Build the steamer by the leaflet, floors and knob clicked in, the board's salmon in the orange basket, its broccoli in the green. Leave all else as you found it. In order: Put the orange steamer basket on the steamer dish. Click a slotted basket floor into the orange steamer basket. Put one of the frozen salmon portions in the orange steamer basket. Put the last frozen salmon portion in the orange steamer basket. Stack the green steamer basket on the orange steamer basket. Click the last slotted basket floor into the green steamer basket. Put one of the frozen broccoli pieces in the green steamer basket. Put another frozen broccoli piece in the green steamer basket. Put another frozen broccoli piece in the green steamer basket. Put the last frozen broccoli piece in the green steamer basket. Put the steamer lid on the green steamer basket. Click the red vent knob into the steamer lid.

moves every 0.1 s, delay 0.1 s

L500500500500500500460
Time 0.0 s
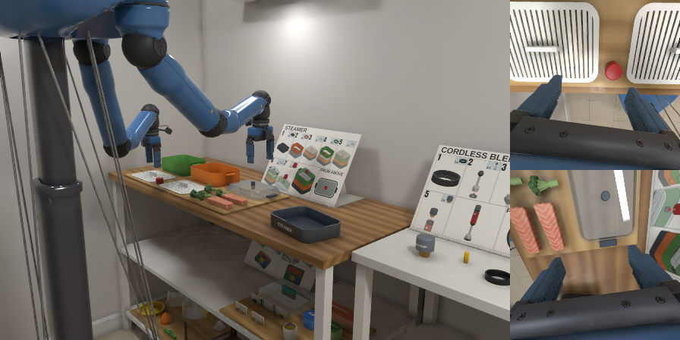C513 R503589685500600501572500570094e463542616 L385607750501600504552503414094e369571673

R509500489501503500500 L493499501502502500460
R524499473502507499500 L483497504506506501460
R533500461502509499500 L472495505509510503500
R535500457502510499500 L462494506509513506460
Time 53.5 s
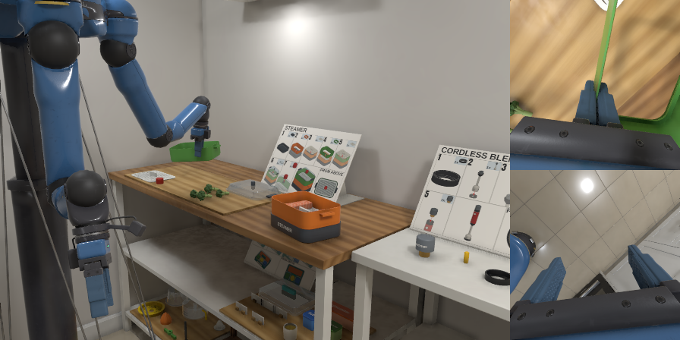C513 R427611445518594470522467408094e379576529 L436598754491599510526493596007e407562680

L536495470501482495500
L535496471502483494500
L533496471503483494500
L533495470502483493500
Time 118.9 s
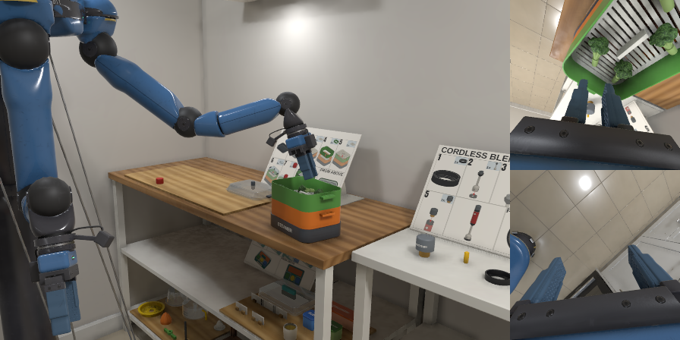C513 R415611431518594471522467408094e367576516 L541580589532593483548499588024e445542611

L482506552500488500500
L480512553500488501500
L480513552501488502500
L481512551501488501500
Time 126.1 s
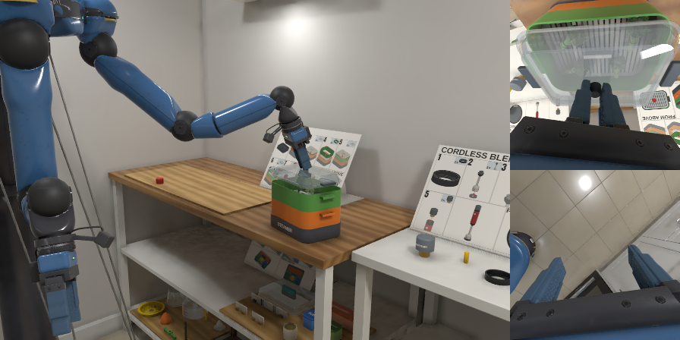C513 R415611431518594471522467408094e367577516 L539577603534593510473499596017e443544611

L499499501
hold
hold
L500504500
L500507500
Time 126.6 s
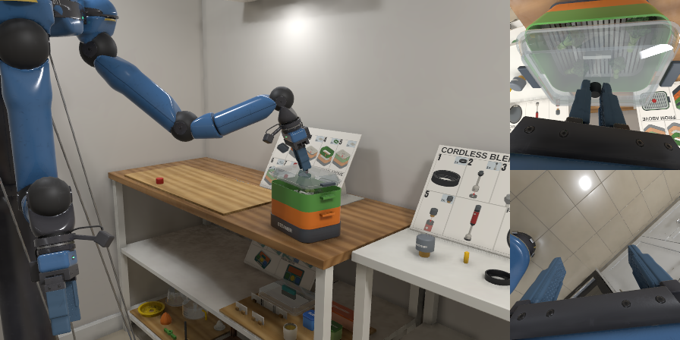C513 R415611431518594471522467408094e367576516 L539577604534593510473500596017e443545611

L500508500
L500508500
L500508500
L500506500
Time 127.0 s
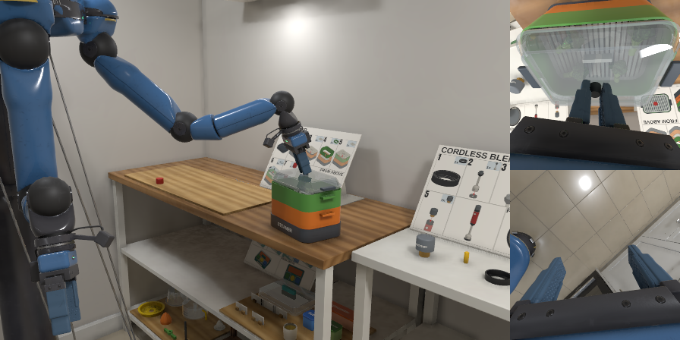C513 R415611431518594470522467408094e367576516 L539581604534593510473500596017e442545611

L499503500
hold
hold
L500500500500500500535
hold
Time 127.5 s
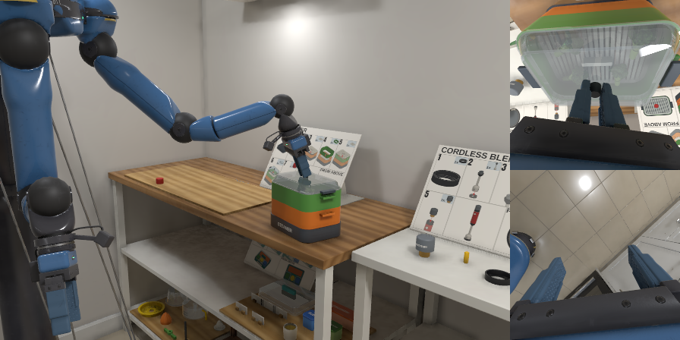C513 R415611431518594470522467408094e367576516 L539583604534593510473500596017e442546611

hold
hold
hold
hold
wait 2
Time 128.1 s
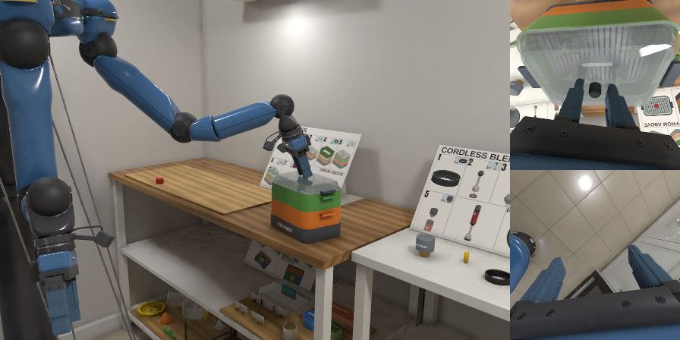C513 R415611431518594471522467408094e367576516 L539583604534593510473500596041e442546611

L499497501
L496484504499500499500
L490472510499499499500
L478477522500496499500
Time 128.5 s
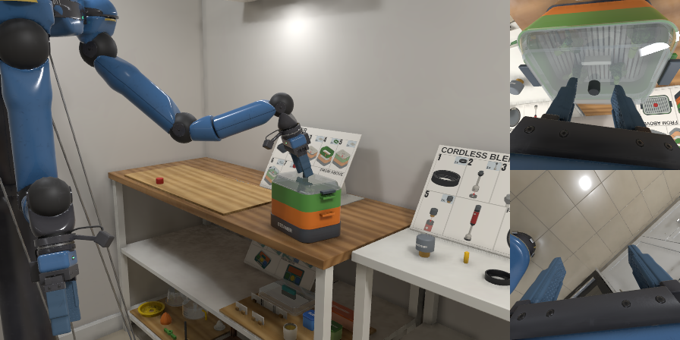C513 R415611431518594471522467408094e367576516 L538580604535593509473500596052e441546612

L466491533500494500500
L461502538499493501500
L460508540499493502500
L461512540500493502500
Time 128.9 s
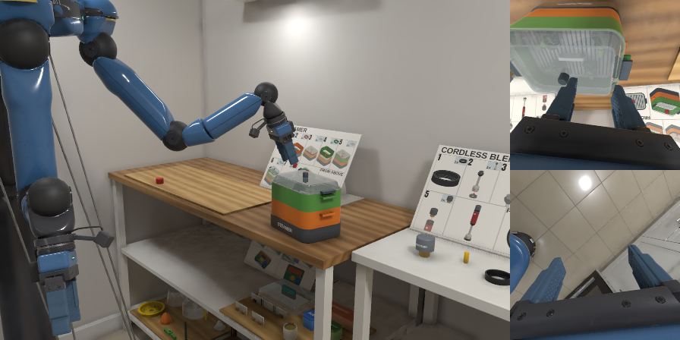C513 R415611431518594471522467408094e367577516 L525574617535593511466502594052e433555617

L461513539500493502500
L460513538500493502500
L460512538500493502500
L460512539500493502500
